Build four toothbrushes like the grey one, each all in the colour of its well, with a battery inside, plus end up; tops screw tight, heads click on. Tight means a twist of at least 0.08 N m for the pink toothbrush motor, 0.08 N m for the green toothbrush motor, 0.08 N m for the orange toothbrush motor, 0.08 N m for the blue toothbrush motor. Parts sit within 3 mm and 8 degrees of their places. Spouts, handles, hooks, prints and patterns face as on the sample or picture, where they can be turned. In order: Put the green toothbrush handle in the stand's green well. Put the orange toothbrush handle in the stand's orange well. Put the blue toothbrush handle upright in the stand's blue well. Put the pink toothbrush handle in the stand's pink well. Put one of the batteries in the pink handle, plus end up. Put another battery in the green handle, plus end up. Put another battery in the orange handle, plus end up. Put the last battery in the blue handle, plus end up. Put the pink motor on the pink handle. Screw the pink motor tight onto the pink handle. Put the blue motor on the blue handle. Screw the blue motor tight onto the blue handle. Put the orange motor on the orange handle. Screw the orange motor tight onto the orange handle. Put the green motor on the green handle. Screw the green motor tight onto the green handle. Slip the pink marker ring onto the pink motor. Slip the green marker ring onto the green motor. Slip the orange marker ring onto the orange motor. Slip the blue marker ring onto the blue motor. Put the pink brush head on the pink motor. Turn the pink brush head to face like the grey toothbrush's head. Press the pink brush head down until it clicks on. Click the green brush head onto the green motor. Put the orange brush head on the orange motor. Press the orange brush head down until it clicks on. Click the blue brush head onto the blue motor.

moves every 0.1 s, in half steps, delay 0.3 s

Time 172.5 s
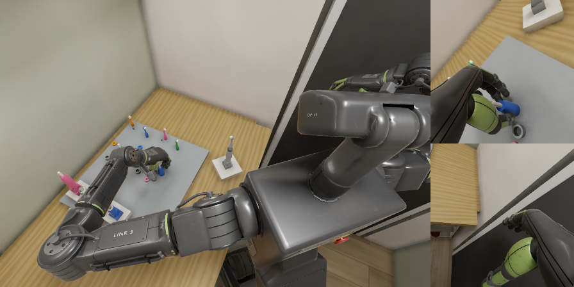C554 R612622383500600500442500582096t515488623i521606624m504606625r487607622l472604602e686604327 L452695359500600500437500423020t516474624i523436625m506442625r490460565l478461559e427629270

L500494500498498500500l500500498
L500474498498490500500t499491498i500502500m499509497r500500497l500500498
L497450495500480500500t499489497m499509496l500500498
L487436482502462502500t499488497i500502499m499510496r500499497l500499498
L475430466502444502500i500503499l500499498
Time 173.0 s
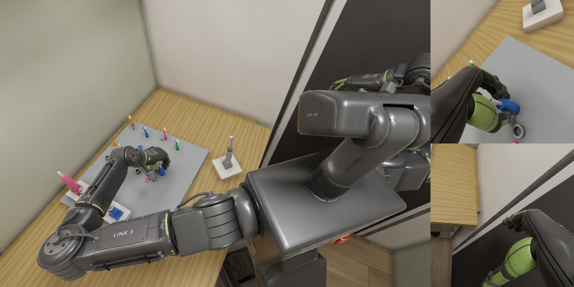C554 R612622383500600500442500582096t515488623i521606624m504606625r487607622l472604602e686604327 L452694359500600499438500422016t516472624i523440624m507442626r490460561l479460555e427627270

L462432445500434500500t500487497m500511495
L454440434500428500500t500485496i499503499m500512495r500499499l500499499
L449446429502426500500t500483495i499504499m499512494l500499499
L449452427502426500500r499499499
L447454427500426500500m499513494r499499499
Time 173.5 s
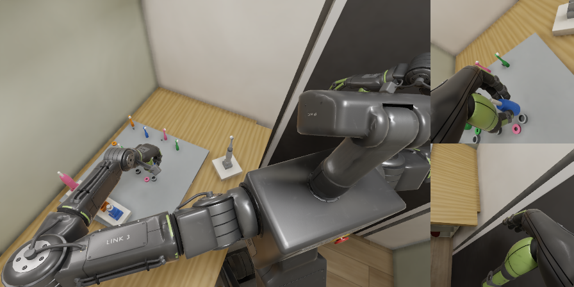C554 R612622383500600500442500582096t515488623i521606624m504606625r487607622l472604602e686604327 L445677350499600500479500402015t516472624i524442624m506442626r490459557l479459552e431598256

L445454426500424500500
L443456426500424500500
L443460426500426500500
L445472428500430500500
L448486433498434502500
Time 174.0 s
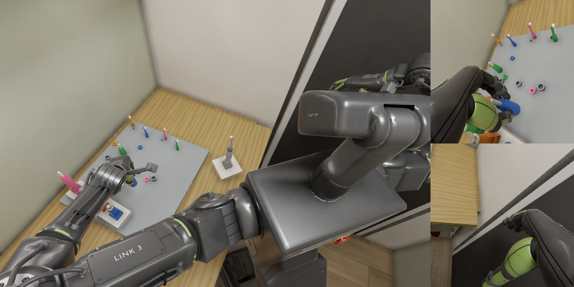C554 R612622383500600500442500582096t515488623i521606624m504606625r487607622l472604602e686604327 L431665330499600501546501411015t516472624i523442624m507442626r490458556l478458551e448579240

L463512454498448502500
L479530476500464500500
L493524495500482500500
L498508502t498489498i500501500m499511495r500499499
L500500502
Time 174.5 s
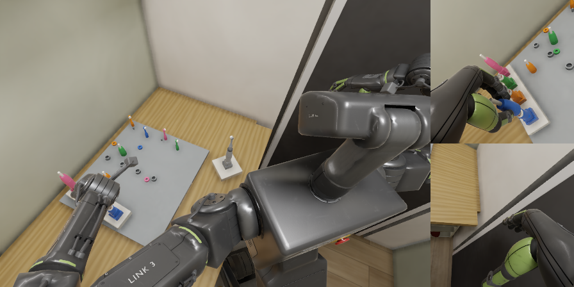C554 R613622383500600500442500582096t515488623i521606624m504606625r487607622l472604602e686604327 L419662313498600500587502450015t516472624i523442624m507442626r490458556l478458551e453579234

hold
Lt499488497
hold
L500502502
L498506500502500500500t499487496m499511494
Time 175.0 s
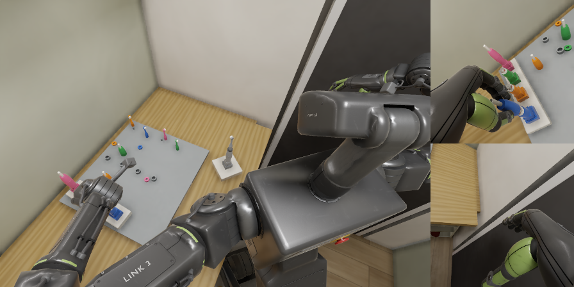C554 R612622383500600500442500582096t515488623i521606624m504606625r487607622l472604602e686604327 L418664313498600500589502455016t515472625i523442624m506442626r490457556l478458551e452580235

L498508500
L500510500m499512494
L500510502t499487496
L499510504
L499510504
